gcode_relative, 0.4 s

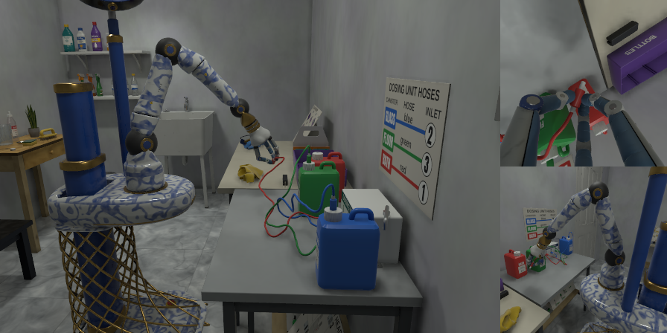R 539 182 169, 53 15 -83, 70 47 53, 6, tips 0 -23 144, 5 1 146, -4 2 147. Base. Camera 531 -1224 529, -6 96 -27, 100 6 -2

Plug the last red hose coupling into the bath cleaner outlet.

G91 G1 X48.4 Y0.3 Z34.8 A-14.2 B-6.2 C5.1 S48.7
